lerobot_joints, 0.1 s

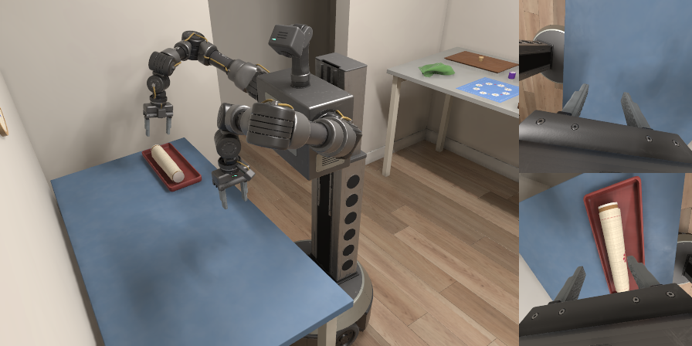R joints 132 62 -123 116 -78 10 47, 482 -431 160, 22 2 -98, -97 -8 -22, 76. L joints 123 25 -107 132 -68 21 110, 398 163 150, 0 0 -100, 100 8 0, 60. Torso joints 629. Base. Camera 754 1149 923, -35 -76 -54, -89 45 -7
{"right_j1.pos": 132.2, "right_j2.pos": 61.6, "right_j3.pos": -122.8, "right_j4.pos": 115.8, "right_j5.pos": -77.5, "right_j6.pos": 10.2, "right_j7.pos": 46.9, "right_grip.pos": 69, "left_j1.pos": 123.0, "left_j2.pos": 25.2, "left_j3.pos": -107.0, "left_j4.pos": 131.5, "left_j5.pos": -68.4, "left_j6.pos": 20.7, "left_j7.pos": 110.1, "left_grip.pos": 54, "t1.pos": 628.8, "forward.pos": 0.0, "left.pos": 0.0, "turn_left.pos": 0.0}

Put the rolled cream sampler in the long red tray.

{"done": true}
